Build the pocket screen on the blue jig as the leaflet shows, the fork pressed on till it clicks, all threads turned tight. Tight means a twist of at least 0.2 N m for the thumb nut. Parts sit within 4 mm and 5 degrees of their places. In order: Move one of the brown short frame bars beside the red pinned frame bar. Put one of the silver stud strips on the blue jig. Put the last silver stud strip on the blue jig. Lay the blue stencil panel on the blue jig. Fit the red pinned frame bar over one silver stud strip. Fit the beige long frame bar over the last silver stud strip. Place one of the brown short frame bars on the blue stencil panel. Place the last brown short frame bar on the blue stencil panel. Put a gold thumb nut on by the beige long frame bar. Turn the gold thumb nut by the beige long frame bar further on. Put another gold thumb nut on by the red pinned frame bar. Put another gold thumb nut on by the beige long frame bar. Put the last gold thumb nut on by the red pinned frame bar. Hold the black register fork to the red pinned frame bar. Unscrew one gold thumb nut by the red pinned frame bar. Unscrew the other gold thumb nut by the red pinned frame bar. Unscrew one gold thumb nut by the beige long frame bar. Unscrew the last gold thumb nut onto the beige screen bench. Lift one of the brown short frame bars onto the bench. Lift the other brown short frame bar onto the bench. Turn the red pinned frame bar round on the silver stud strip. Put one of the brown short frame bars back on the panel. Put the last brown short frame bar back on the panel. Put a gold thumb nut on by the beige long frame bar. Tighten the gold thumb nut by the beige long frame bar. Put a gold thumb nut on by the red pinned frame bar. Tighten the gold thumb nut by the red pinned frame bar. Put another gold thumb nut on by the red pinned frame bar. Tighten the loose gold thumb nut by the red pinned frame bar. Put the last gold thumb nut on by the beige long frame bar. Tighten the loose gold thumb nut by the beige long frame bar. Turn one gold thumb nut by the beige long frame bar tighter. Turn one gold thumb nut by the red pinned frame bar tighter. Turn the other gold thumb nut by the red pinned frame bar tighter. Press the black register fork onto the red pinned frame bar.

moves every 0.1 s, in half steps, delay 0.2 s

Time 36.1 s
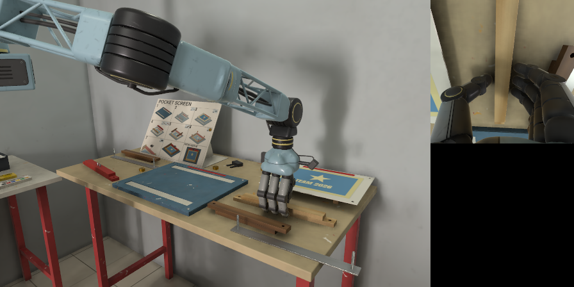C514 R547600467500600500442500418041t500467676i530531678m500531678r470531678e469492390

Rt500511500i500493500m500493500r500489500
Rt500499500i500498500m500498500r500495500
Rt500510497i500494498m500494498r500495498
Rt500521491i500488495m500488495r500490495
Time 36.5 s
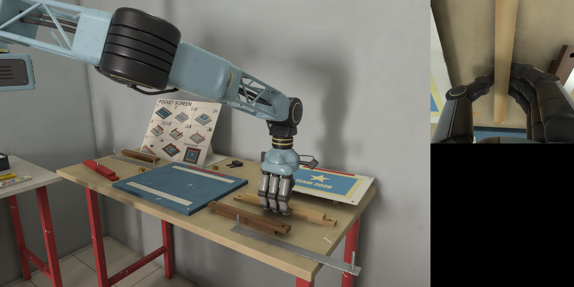C514 R547600467500600500442500418026t500473677i530523679m500523679r470523679e469492390

Rt500531486i500484494m500484494r500485494
hold
Ri500484494m500484494r500484494
hold
hold
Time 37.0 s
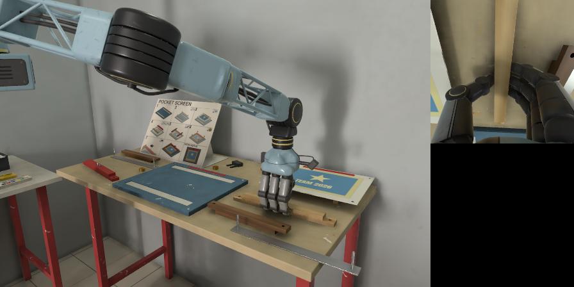C514 R547600467500600500442500418024t500475675i530522678m500522678r470522678e469492390

R500486502e498498496
R498470500e497492490
R491456489
R485456476
R479482469
R479514473
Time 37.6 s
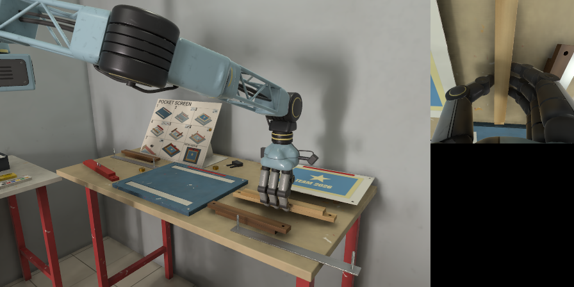C514 R546595466500600499442500418024t500475675i530522678m500522678r470522678e468491388

R486534484
R495530495
R500516500
hold
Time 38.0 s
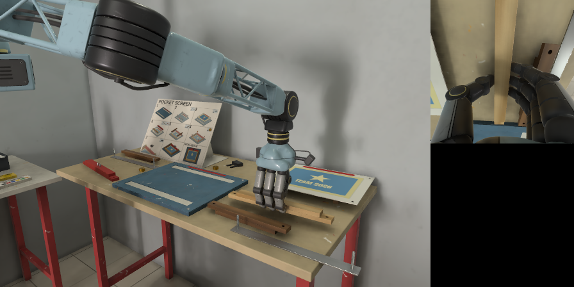C514 R542596461500600500442500418024t500475675i530522678m500522678r470522678e465490383

hold
hold
R500502500
R500506500
R500508500
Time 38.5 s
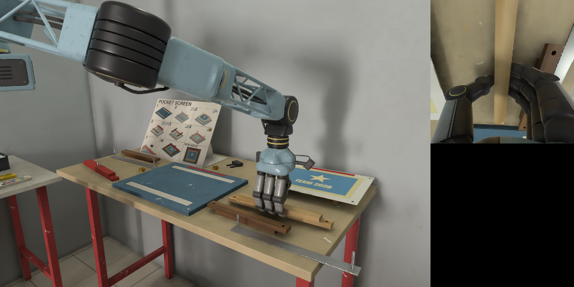C514 R542598461500600500442500418024t500475675i530522678m500522678r470522678e466491383

R500506500
R500506500
R500506500
R498508502
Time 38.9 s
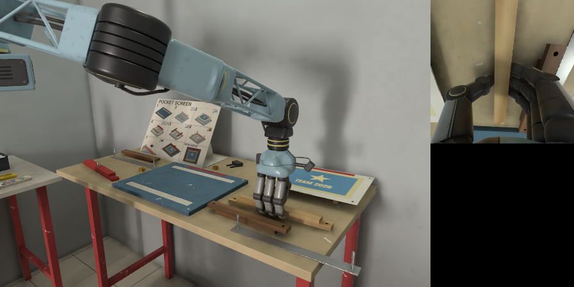C514 R542600461500600500442500418024t500475675i530522678m500522678r470522678e466492384

R498508502
R500498500
hold
hold
R498500500
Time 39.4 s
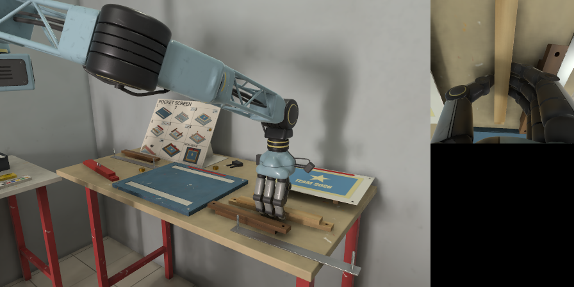C514 R542600461500600500442500418024t500475675i530522678m500522678r470522678e466492384

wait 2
Rt500515495i500492498m500492498r500492498
Rt500500501i500499500m500499500r500499500
Rt500499500i500501500m500501500r500501500
hold
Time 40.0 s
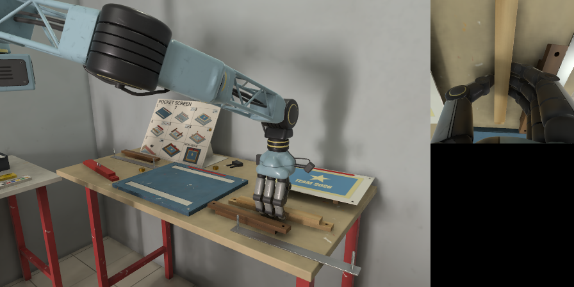C514 R542600461500600500442500418024t500474675i530522678m500522678r470522678e466492384

Rt500500499i500501499m500501499r500501499
Rt500500499i500501500
Rt500496500i500505500m500505500r500505500
Rt500492500i500508500m500509500r500509500
Rt500491500m500507500r500507500
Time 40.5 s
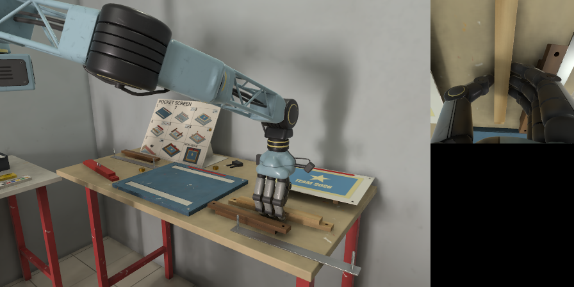C514 R542600461500600500442500418029t500472675i530524678m500524678r470524678e466492384

Rt500491500i500504500
Rt500497500r500501500
Rt500501500
Rt500503500
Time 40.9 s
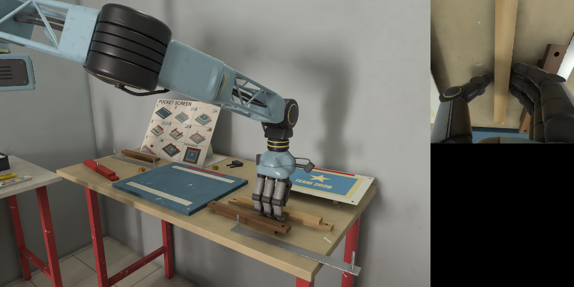C514 R542600461500600500442500418045t500463675i530531678m500531678r470531678e466492384

Rt500503500
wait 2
R500480502
R498458504
R489428511500500496500
R477416523501500490500e493456471
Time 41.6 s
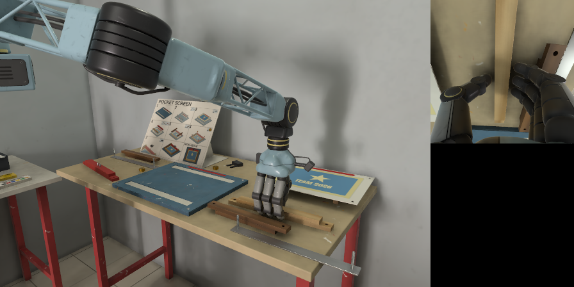C514 R542596461500600500442500418042t500466675i530531678m500531678r470531678e466490383

R459430543503500478500
R441458559506500466500
R430480568509500459500
R430490568513500457500e485474470
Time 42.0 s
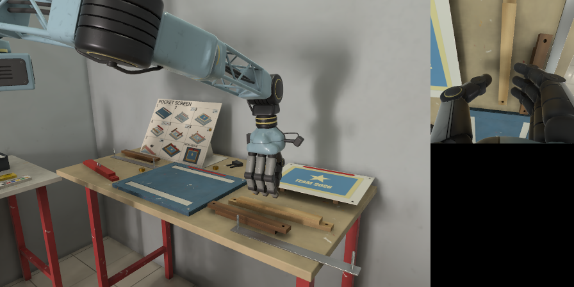C514 R537584467511599501443507418042t500466675i530531678m500531678r470531678e464483378

R429498570515500457500e499462490
R422502579516498466500e504488502
R415502589517498476500e503532512
R413502590515498490500e505552523
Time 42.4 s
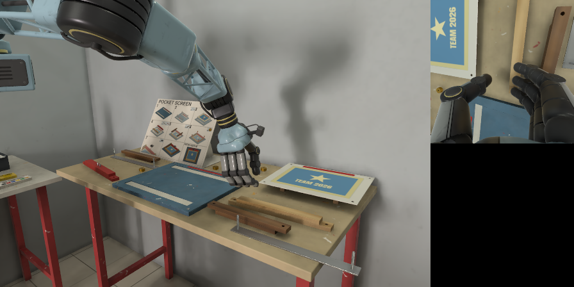C514 R523582482540591509448530420042t500466675i530531678m500532678r470531678e462477373

R415500593512498499500e514546536
R417500593509498505500e519544546
R417500593509498505500e520542553
R415500591509498507500e520544557
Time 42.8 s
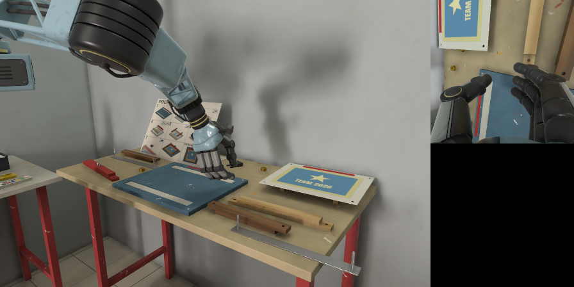C514 R505582500545587518451541423042t500466675i530531678m500532678r470531678e463484377

R415500591509498507500e519544561
R415502593509496507500e519544565
R417500593509496507500e516546568
R417500593509498507500e521532577
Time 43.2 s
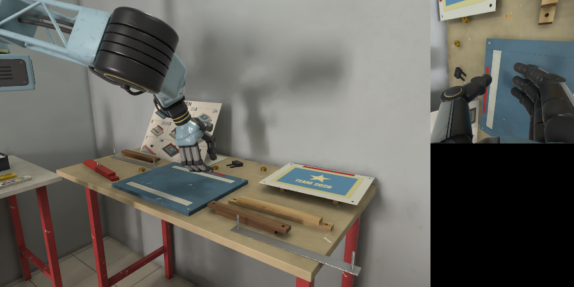C514 R488582519541588524450544425042t500466675i530531678m500532678r470531678e468493388

R415500593509498507500e532500590
R417500591509498507500e533488595
R419500589509498507500e533478600
R419500589509498509500e523496597
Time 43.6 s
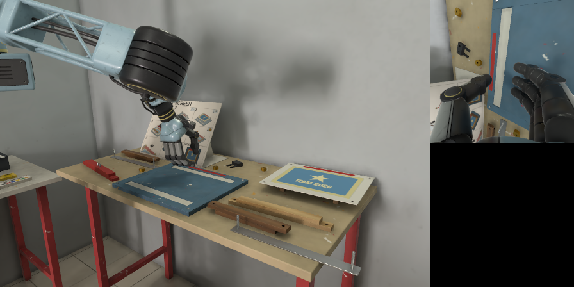C514 R471582538536588530449546427042t500466675i530531678m500532678r470531678e472498404

R417498591509496509500e511518592
R417500589509498509500e502534589
R419500587509498509500e508498602
R419500589507498509500e508492606
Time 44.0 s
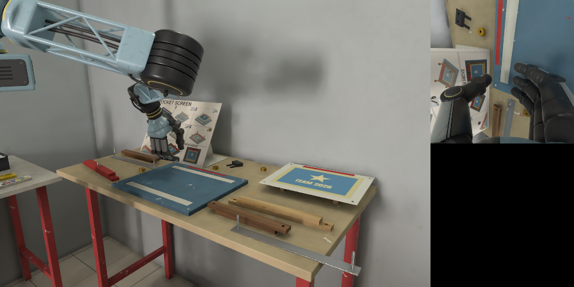C514 R454582556531588536447547429042t500466675i530531678m500532678r470531678e477498424

R417500591507496509500e496512602
R415500591505498509500e486532599
R417498591503498510500e482530603
R423500588492498513500e478514616
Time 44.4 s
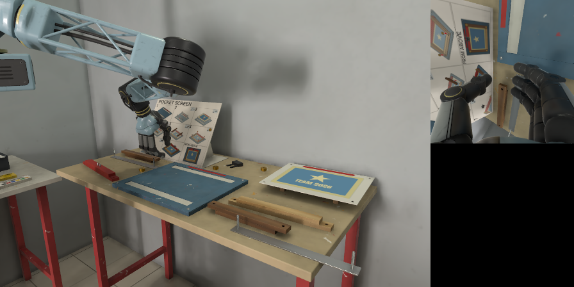C514 R437582574525588540445547431042t500466675i530531678m500532678r470531678e478500445

R430498582478498516500e474496632
R437496577470500515500e470484637
R439498571466502514500e459482642
R441498570464502512500e452482637
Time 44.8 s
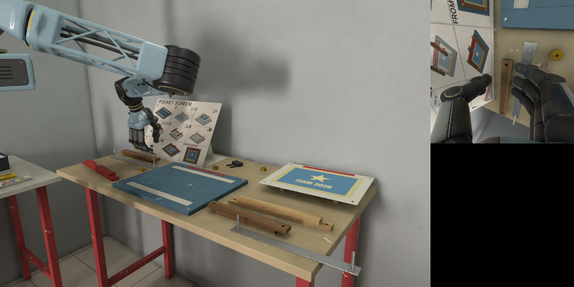C514 R422582591516593532442535426042t500466675i530531678m500532678r470531678e474503469

R444502566465500510500e442486632
R447522558471500507500
R456538547479502504500
R475546527490502503500
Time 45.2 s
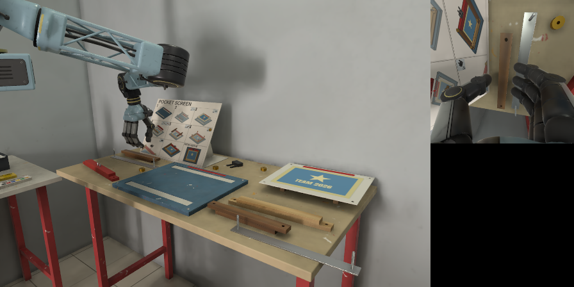C514 R410582605509599508439511421042t500466675i530531678m500532678r470531678e464499497

R493536511
R502522500
hold
hold
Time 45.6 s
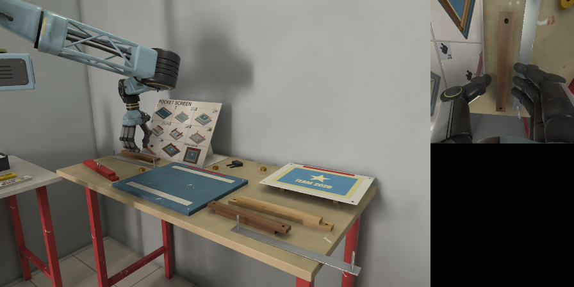C514 R405591610507600500439504421042t500466675i530531678m500532678r470531678e456502509

hold
hold
hold
R500516500
